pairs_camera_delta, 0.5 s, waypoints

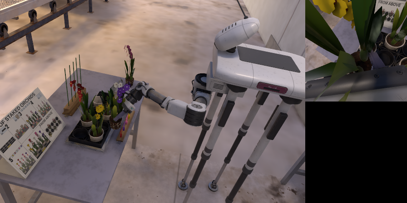R -219 77 1303, -74 67 4, -49 -58 65, 58. Base. Camera 1107, 13 -78 -61

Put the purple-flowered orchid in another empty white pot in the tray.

position x=+0 y=+0 z=+0 grip=-10 | base forward=-11 left=-98 turn_left=+0.1
